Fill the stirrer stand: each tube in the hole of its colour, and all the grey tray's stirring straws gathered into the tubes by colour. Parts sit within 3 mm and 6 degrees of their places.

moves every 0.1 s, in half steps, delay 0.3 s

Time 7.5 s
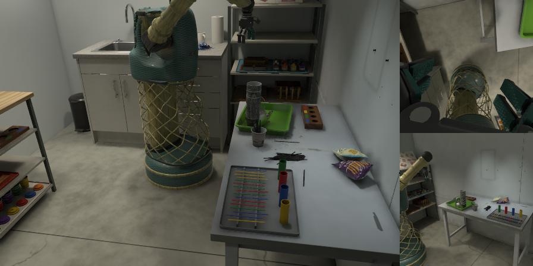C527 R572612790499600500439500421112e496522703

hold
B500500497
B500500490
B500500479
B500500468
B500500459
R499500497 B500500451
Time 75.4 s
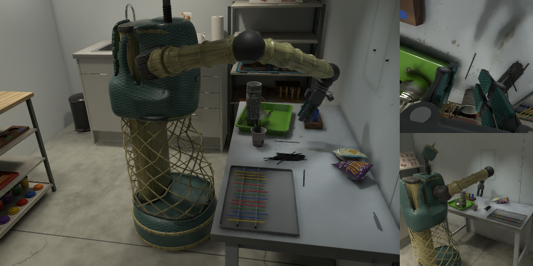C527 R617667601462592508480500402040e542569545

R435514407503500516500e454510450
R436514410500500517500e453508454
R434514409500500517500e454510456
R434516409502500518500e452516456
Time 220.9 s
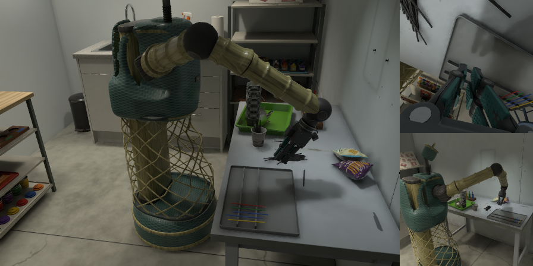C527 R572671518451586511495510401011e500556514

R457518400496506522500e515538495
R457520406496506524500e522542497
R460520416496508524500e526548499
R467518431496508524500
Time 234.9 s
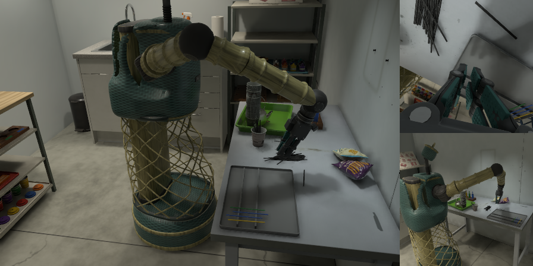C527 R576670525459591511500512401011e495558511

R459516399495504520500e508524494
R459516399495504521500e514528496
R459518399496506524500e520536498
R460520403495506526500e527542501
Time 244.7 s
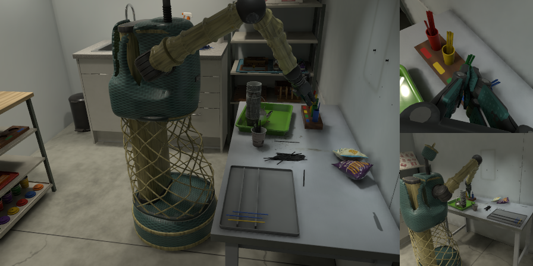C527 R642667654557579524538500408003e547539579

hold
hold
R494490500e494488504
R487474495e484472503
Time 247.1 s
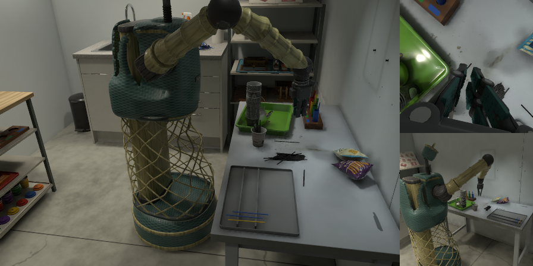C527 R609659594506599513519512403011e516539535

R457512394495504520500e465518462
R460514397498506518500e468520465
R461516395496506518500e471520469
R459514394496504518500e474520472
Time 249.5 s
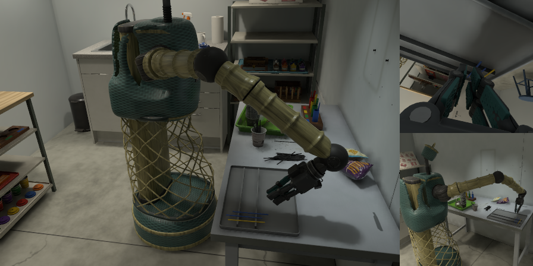C527 R556679470428568514486505401011e509576512

hold
R501498503497500501500
R501498503
hold
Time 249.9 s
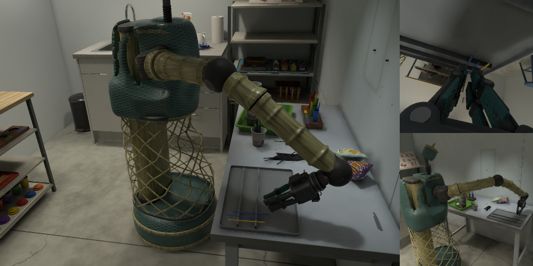C527 R553681466420558515482501402011e515585515

R497504501
R488516504
R480530503
R480534502
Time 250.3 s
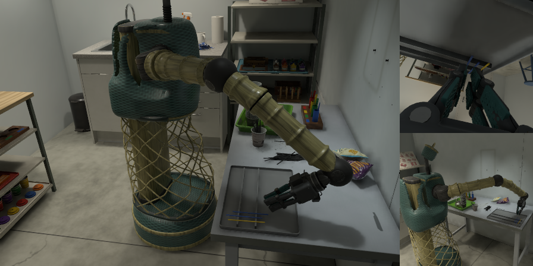C527 R554681466419557514482500402011e515585515

R486528504
R494514504
hold
hold
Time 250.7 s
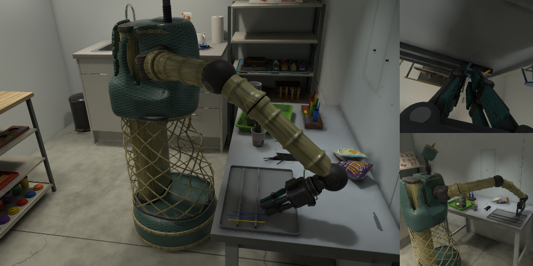C527 R550688466419557514482500402011e514587514

hold
hold
hold
hold
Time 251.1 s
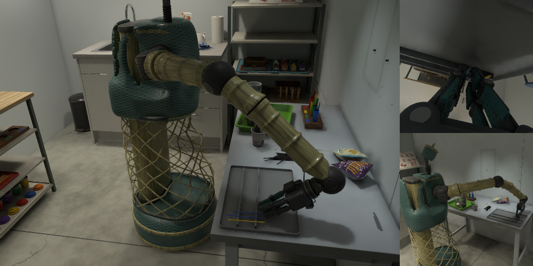C527 R549689467419557514482500402011e514587514

R501498503500498500496
hold
R500498500500500500500
hold
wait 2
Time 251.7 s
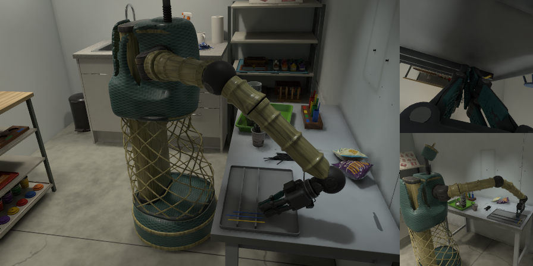C527 R550689467419557514483500401004e514587514

R501482503
R501466503501500498500
R504460508501498490500e472456490
R507464517501494479500e455442482
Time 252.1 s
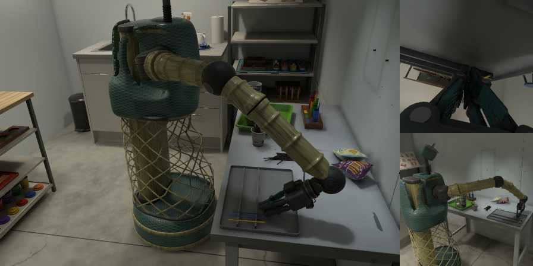C527 R550688466419557514483500401003e514586514

R515462535503492473500e448430484
R524460553504492472500e449428488
R533456569504492472500e450430493
R537458583504492472500e451436495
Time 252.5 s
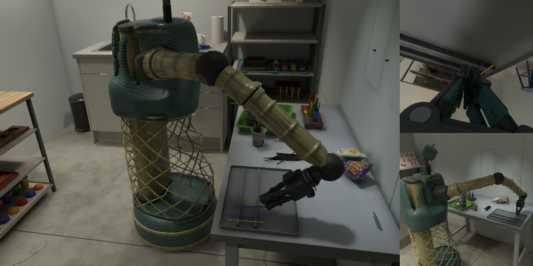C527 R551681469425565512486502401003e508578512

R540460592503492473500e458442500
R543460596502494475500e467448503
R544462598504494476500e475456506
R545466601504494476500e480460508
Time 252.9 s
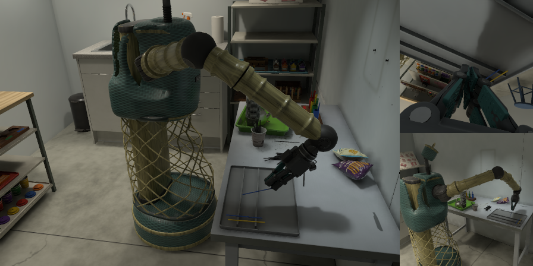C527 R558672485440579509494507400003e498563510

R545468601504494478500e488468509
R545468601503496480500e494470511
R545470601504496482500e500474513
R547470601505496480500e505474517
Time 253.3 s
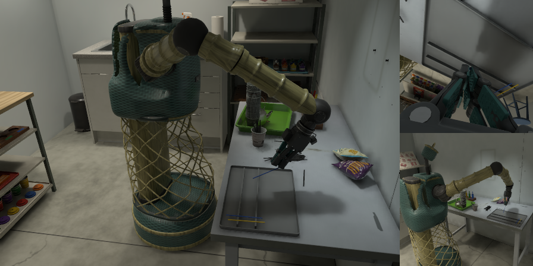C527 R568665506455589508501509400003e492552512

R547472601503494480500e509476518
R547474601502494482500e512478519
R549474602504496482500e520478522
R549476602504496482500e522478522
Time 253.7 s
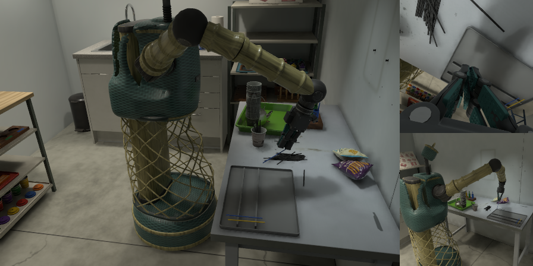C527 R579658530469595507507510401003e492544516

R548476599504496482500e521478524
R547474601504494482500e524480528
R551476603502494482500e528482529
R552476601503496480500e532482530
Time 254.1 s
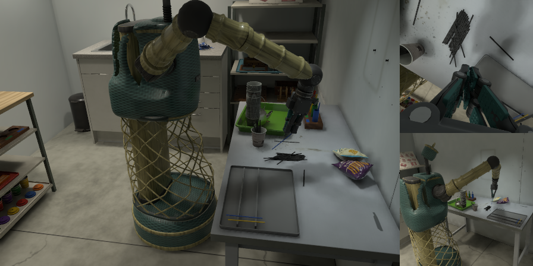C527 R589652552481598508512510401003e497539521

R552478601505496480500e533482533
R550478598504494482500e534484535
R553478601503494480500e539484541
R555478602503494480500e536482542
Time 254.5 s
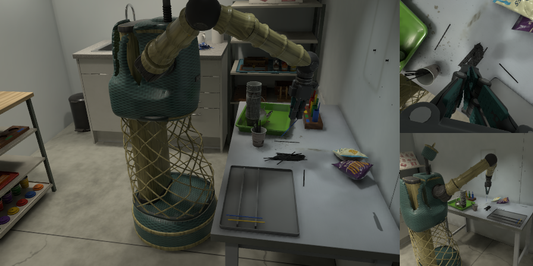C527 R600647573495599509517510402003e504534528

R556478600503494480500e538484543
R557478598504494478500e539486546
R559480597504494476500e538486549
R562480596504494476500e539486552
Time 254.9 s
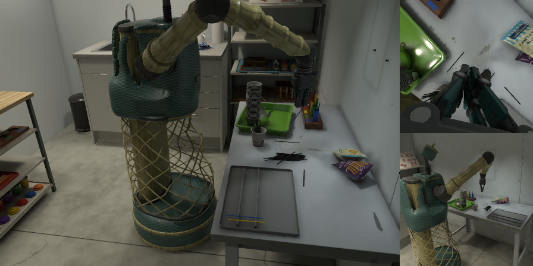C527 R611642595508599511523508403003e512530538

R564482597505492474500e540486554
R566484591504492472500e536486555
R561486579504492472500e531488551
R558488565504492472500e526488545
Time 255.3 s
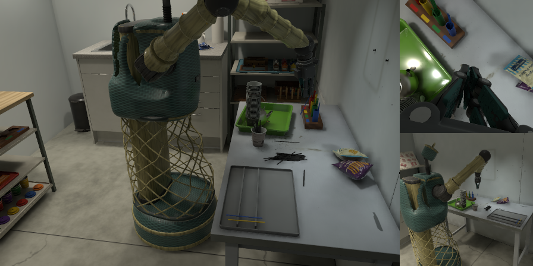C527 R622638613523597513528506404003e518528546

R552492546504492472500
R543496530504494476500
R525498513503496486500
R509500503
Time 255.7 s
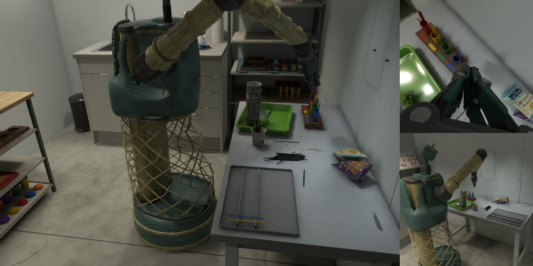C527 R636635629543589518536501407003e526524560

R503502499
R502502501501500498500
R502500501
R501500498
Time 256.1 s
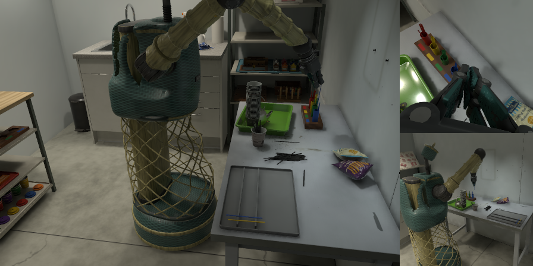C527 R640634631548586519538500407003e527523562

hold
hold
R498500499
hold
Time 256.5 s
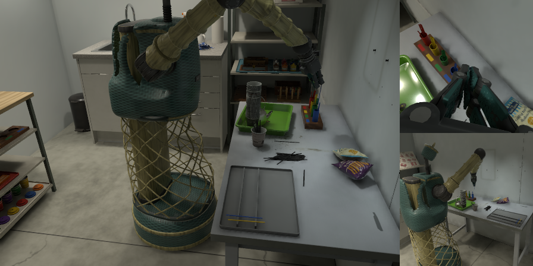C527 R640635631548585520538500407003e527523562

hold
hold
R503508516
R506516532
R508524543
